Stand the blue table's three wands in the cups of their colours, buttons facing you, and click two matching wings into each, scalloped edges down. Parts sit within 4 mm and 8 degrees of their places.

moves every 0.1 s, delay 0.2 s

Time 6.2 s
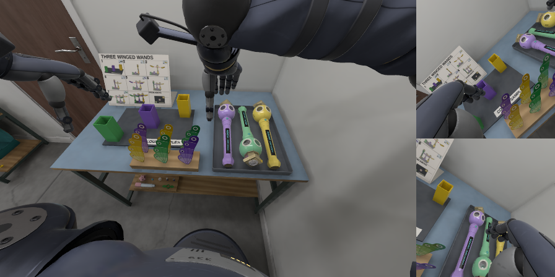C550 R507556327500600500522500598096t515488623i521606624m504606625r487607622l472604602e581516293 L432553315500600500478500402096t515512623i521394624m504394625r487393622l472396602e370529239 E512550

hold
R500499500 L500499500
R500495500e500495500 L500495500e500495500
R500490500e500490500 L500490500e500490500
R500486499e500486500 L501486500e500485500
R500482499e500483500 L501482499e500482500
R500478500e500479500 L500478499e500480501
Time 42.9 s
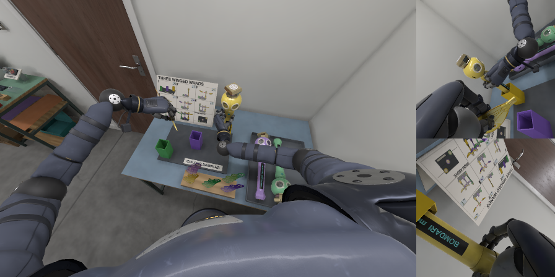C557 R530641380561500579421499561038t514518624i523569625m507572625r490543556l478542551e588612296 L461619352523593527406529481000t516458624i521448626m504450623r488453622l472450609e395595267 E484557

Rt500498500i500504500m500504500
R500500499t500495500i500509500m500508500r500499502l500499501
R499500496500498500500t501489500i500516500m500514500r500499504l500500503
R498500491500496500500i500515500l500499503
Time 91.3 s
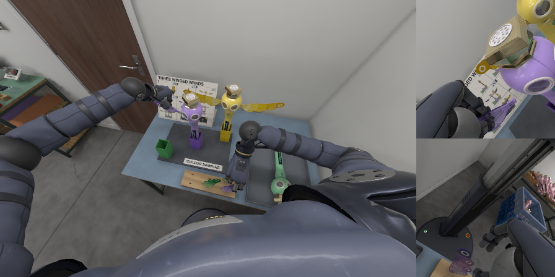C557 R532643290496600501474500403035t515522624i523572626m506572625r490540566l478539560e610599289 L455618371492598517452511413000t516460624i521450626m503451625r488453621l473451609e394569282 E484557

hold
hold
R500504500t500504501i500494500m500496500 Lm501506497r500504498
R500510500i500493500m500495500
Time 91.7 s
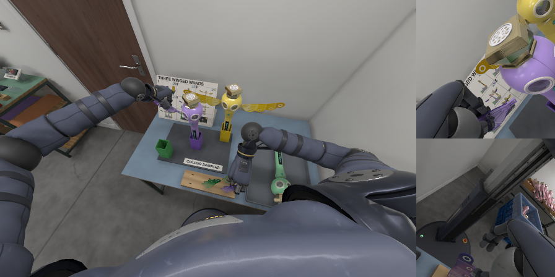C557 R534643288493600496477495403035t515522624i523572626m506572625r490540566l478539560e612598288 L455618371492598517452511413000t516460624i521450626m503451625r488453621l473451609e394569282 E484557

R499518500t500505500i500493499m500495500
R499525500t500506500i500493500m500495500
R498528500t500506500i500494500m500495500 Lr502505498
R498527501t500505500i500494500m500495500
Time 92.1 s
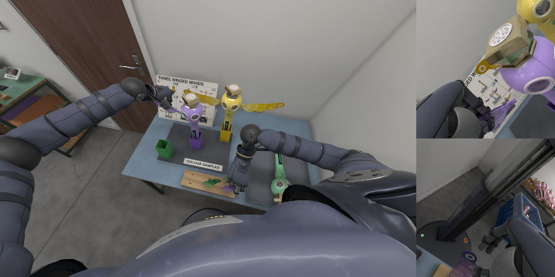C557 R533648288493600496477495403025t515526625i524565626m506567625r490540566l478539560e611599288 L455618371492598517452511413000t515460624i521450626m504451625r487453621l473451609e394569282 E484557

R499520501t500505500i500493500m500495500
R500513500t500505500i500494500m500495500
R500506499t500505500i500493500m500495500
Rt500506500m500495500
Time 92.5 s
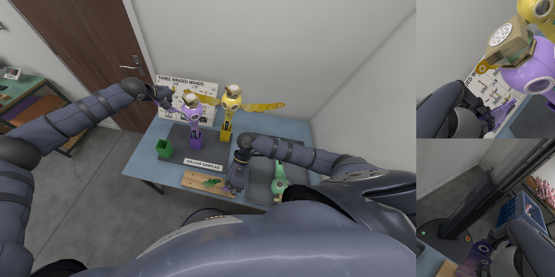C557 R533659289493600496477495403012t515532625i524557626m506561625r490540566l478539560e609603286 L455618371492598517452511413000t516460624i521450626m504451625r488453622l473451609e394569282 E484557

Rt500506500m500495500
R500500500m500494499
Rt500508497i498493498m500497498
Rt502521490i496486494m499492495r500500498l501501498
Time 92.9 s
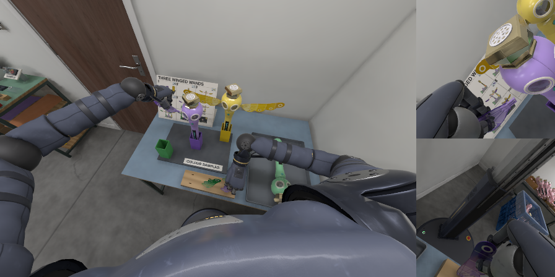C557 R533660288493600496477495403000t515538625i524552626m506555626r490540566l478539560e609603285 L455618371492598517452511413000t516460624i521450626m504451625r488453622l473451609e394569282 E484557

Rt504533482i494480491m499487492r500500497
Rt505536480i494479490m499485491r500500497l501500497
Rr500500497l500500498
Rr500500497l500500498
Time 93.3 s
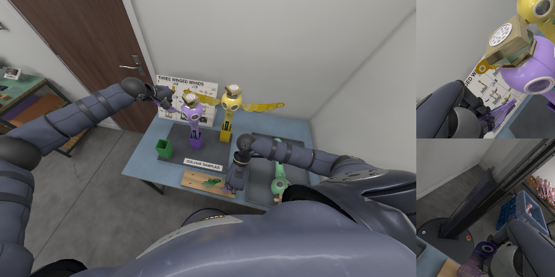C557 R533661288493600496477495403000t515541624i524551626m507552624r490540564l479540558e609603285 L455618371492598517452511413000t516460624i521450626m504451625r488453622l473451609e394569282 E484557

Rr500500497l500500498
Rr500500497l501501498
hold
Rr500501497l500501498
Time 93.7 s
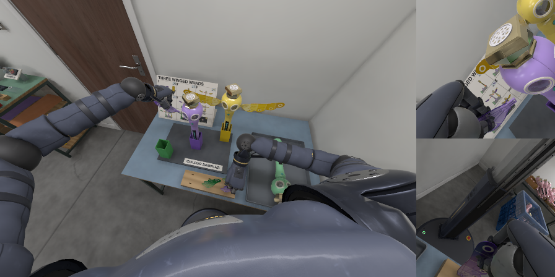C557 R533661288493600496477495403000t514541624i523550626m505551624r490540561l479540555e609603285 L455618371492598517452511413000t516460624i521450626m504451625r488453622l473451609e394569282 E484557

R500498500
R500496500
R500492500m500487492r500501499l500501498
R501488500
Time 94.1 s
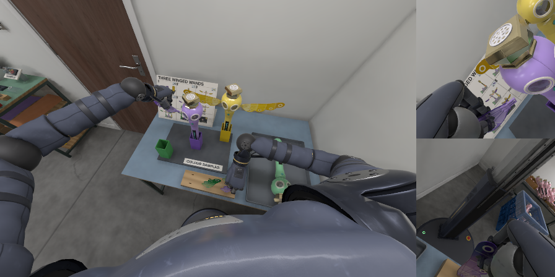C557 R533660288493600496477495403000t514541624i523550626m505551624r490541557l479541553e609603285 L455618371492598517452511413000t516460624i521450626m504451625r488453622l473451609e394569282 E484557

R500482497500502500500
R498478491499505500500r499501499
R493480485497510500500
R485486479495517501500
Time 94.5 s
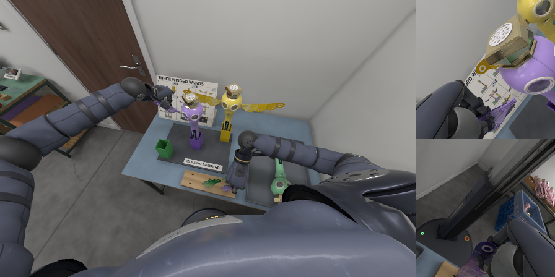C557 R533654287493600496475495403000t514541624i523550626m506552624r490542557l478542551e610602286 L455618370492598517452511413000t516460624i521450626m504451625r488453622l473451609e394569281 E484557

R476492478495523501500
R469496482494526502500
R463498489493528503500
R460497496493529503500
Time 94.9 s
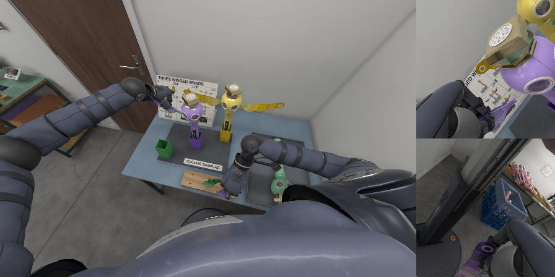C557 R524648279491599492449488415000t514541624i523550626m506552624r490542556l478542551e612601282 L455618371492598517452511413000t516460624i521450626m504451625r488453622l473451609e394569282 E484557

R461495503492528503500
R463492509491528504500
R467489515491528505500
R472487520491528505500e490514485
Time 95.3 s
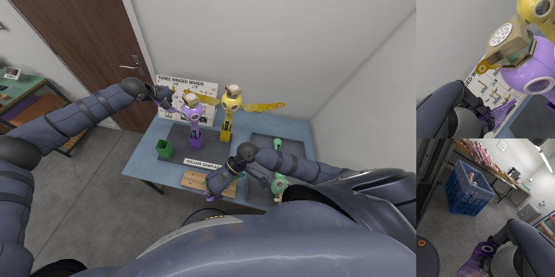C557 R507647278482597486419477445000t514541624i523550626m506552624r490542556l478542551e609608277 L455618371492598517452511413000t516460624i521450626m504451625r488453622l473451609e394569282 E484557

R477485525491528505500
R483484530490528505500
R490483534490527506500
R496482538490527506500
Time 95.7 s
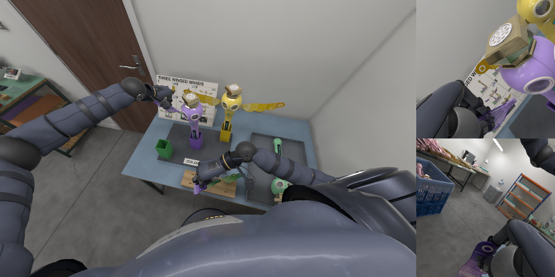C557 R495640287468593482407466487000t514541624i523550626m506552624r490542556l478542551e604614271 L455618371492598517452511413000t516460624i521450626m504451625r488453622l473451609e394569282 E484557

R503481541490527506500
R509480542490527507500
R515480542490527507500e501502483
R520481542489526508500t507535481i494479490m499487493r500501500e500503482
